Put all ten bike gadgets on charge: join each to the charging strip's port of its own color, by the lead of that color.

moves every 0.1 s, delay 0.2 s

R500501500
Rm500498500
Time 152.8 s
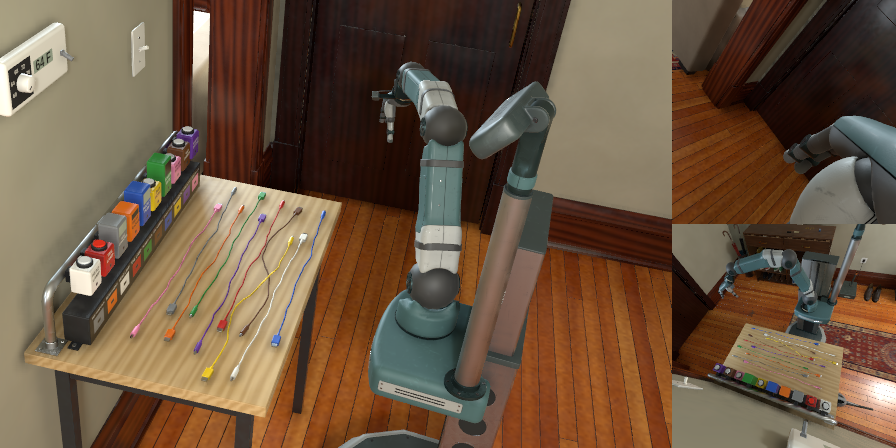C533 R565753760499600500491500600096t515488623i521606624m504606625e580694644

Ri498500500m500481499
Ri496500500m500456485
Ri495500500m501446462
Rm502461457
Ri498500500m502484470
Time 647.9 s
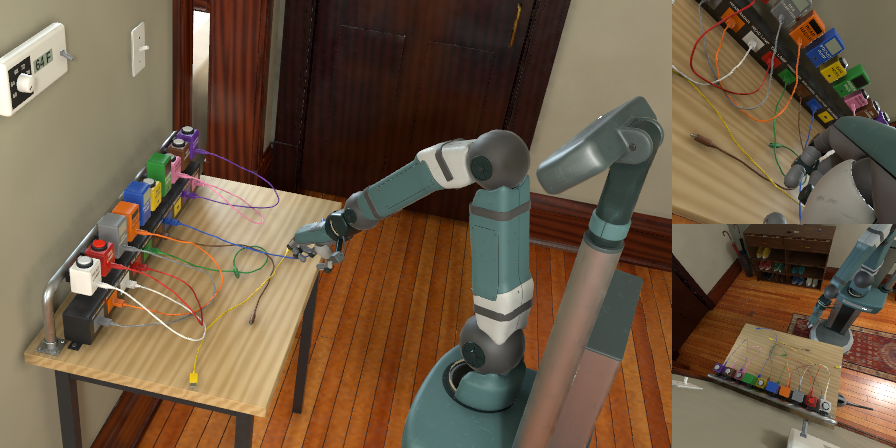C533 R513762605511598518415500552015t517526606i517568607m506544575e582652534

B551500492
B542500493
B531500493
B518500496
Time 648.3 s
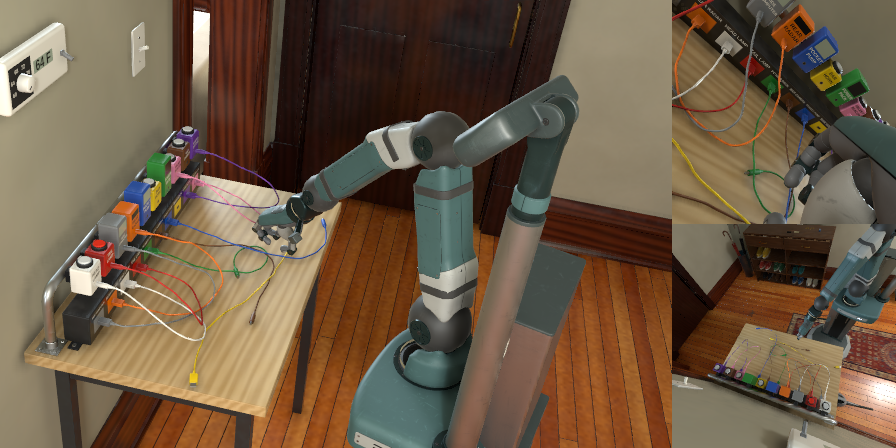C533 R495762618511598517416500554015t517526606i517568607m506544575e561652546

B507500501
B501500513
B499500532
R524499515 B499500550
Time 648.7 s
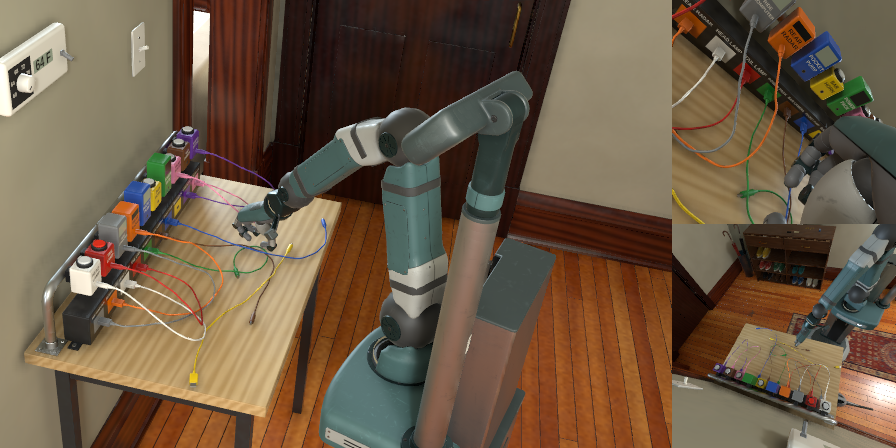C533 R484763618513597518417501555015t517526606i517568607m506544575e553652550

R519500514 B500500561
B500500565
B500500560
B500500548
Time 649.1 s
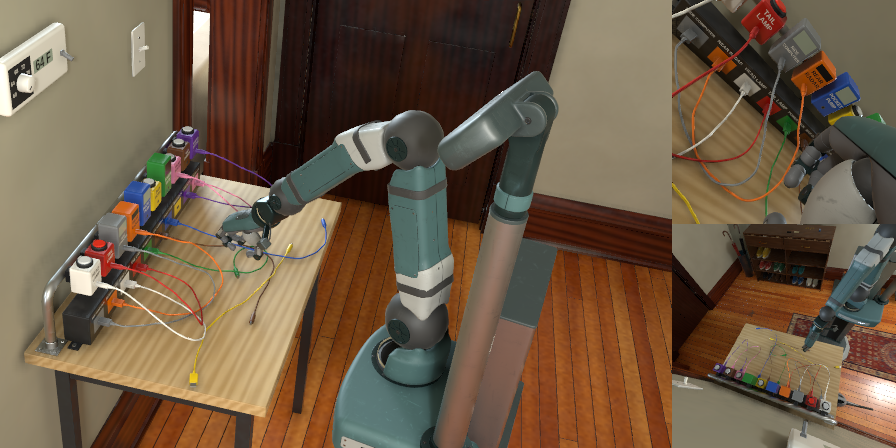C533 R477762606509598519410500543015t517526606i517568607m506544575e552652547

B500500529
hold
R501501502
R501501501
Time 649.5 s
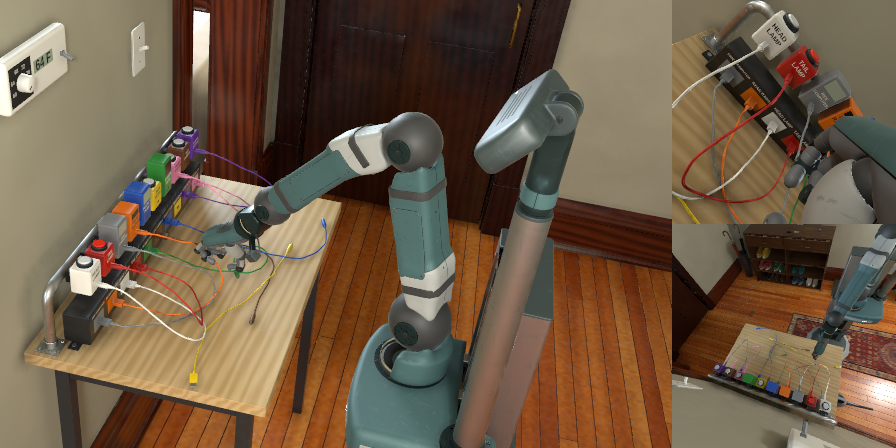C533 R468762595507598520405500531015t517526606i517568607m506544575e548652543

hold
hold
R500504495500499500500
R498509489500497500500
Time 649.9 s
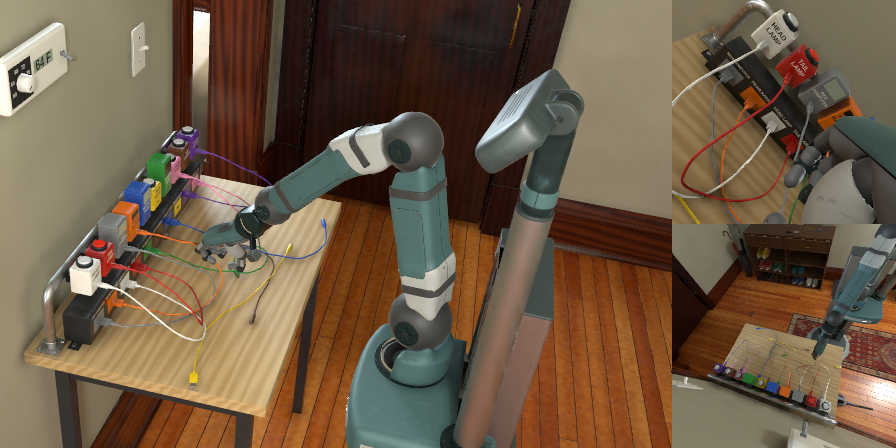C533 R469762596507598520405500532015t517526606i517568607m506544575e548652543

R496516478500495500500
R495522469500493500500
R495529458500490500500
R494533451500488500500
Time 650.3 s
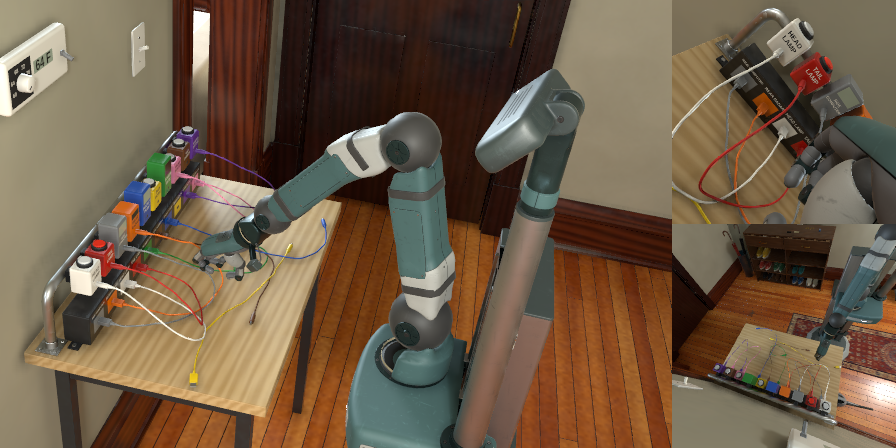C533 R468766590506598520404500527015t517526606i517568607m506544575e547652543

R494534448500488500500
R495533449499488500500
R497530453499488500500
R498526459500490500500
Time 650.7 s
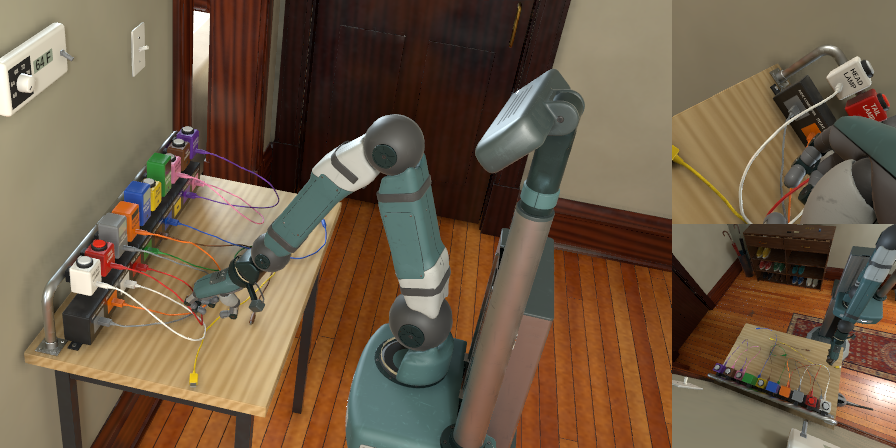C533 R467779571502598521401500511015t517526606i517568607m506544575e541654543

R498519469499492501500
R499512480499495501500
R499506489
hold
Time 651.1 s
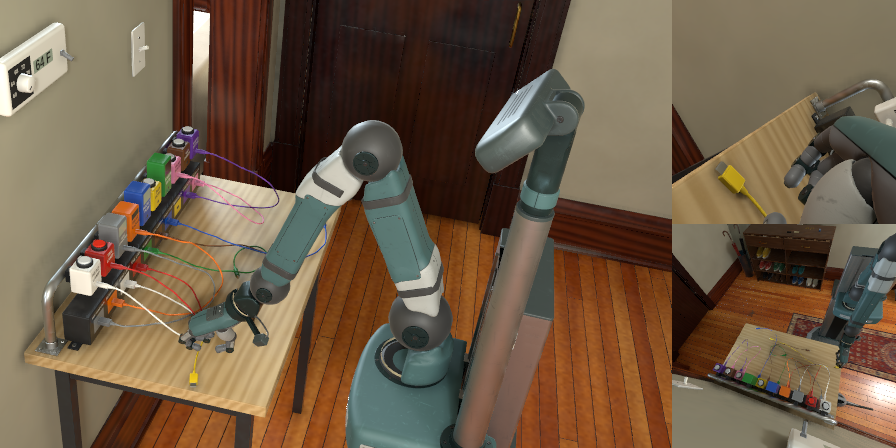C533 R467788557499598521400500498015t517526606i517568607m506544575e532657541

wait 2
R500501500
hold
R498504500
R495508500499500500500
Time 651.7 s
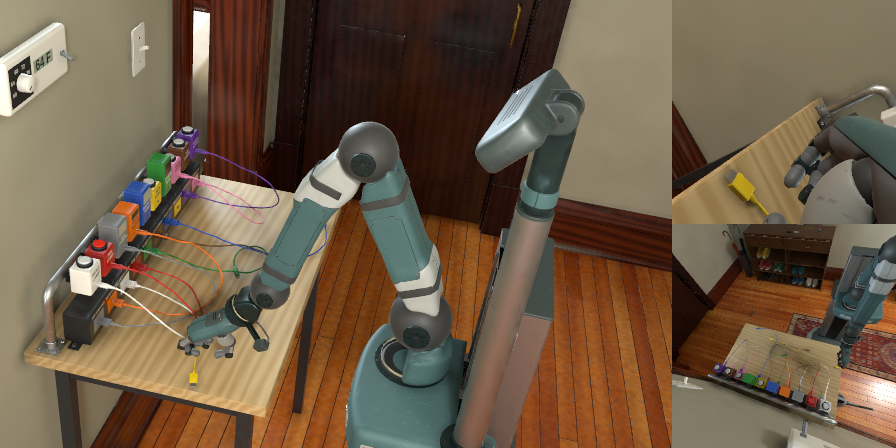C533 R467789555499598521400500497015t517526606i517568607m506544575e531657540

R490515500498501499500
R485522500497502499500
R485527499
R490527499499501500500
